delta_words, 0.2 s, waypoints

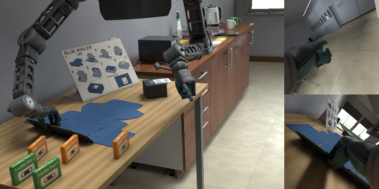R -436 615 1500, 11 96 26, 46 -28 84, 0, tips 16 36 121, 20 52 125, 4 51 124, -13 49 122. L 134 500 1370, 6 97 -25, -26 26 93, 0, tips 26 -84 87, 27 -143 97, 5 -40 64, -10 -37 58. Base. Camera 644, -2 31 95, 100 7 0

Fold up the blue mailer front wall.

R down 2 tipaway 0 close 1t503525489i498473486m501487494r502493497 L right 0t500500500i500500500m500500500r500501500
